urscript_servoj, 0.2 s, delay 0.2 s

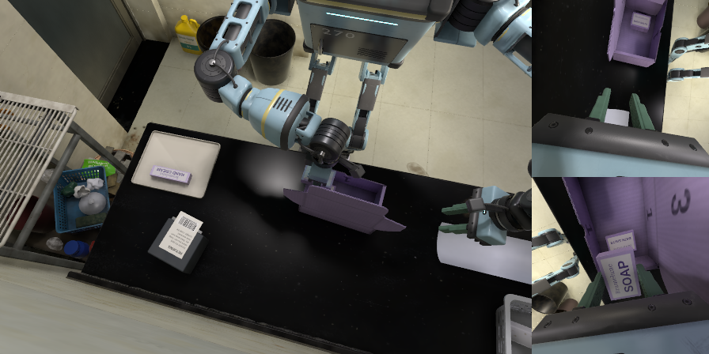R joints 112 13 -89 90 84 -90 -10, 493 -4 126, -1 0 -100, 100 -5 -1, 55. L joints 114 56 -81 84 110 -85 -66, 558 305 201, -2 -42 -91, -100 7 0, 35. Torso joints 389. Base. Camera 845 -9 941, -35 -16 -92, -28 96 -5
servoj([1.9501, 0.2213, -1.5467, 1.5672, 1.4658, -1.5752, -0.1762]) # right
rq_move(128) # right
servoj([1.9844, 0.9739, -1.4066, 1.4709, 1.9113, -1.4789, -1.1463]) # left
rq_move(175) # left
set_torso([0.389])
set_base([0.000, 0.000, 0.0000])

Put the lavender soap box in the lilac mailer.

servoj([1.9495, -0.0815, -1.5601, 1.2335, 1.4575, -1.5527, -0.2070]) # right
rq_move(135) # right
servoj([1.9858, 0.9746, -1.4059, 1.4724, 1.9118, -1.4793, -1.1451]) # left
set_base([0.000, 0.000, 0.0003])
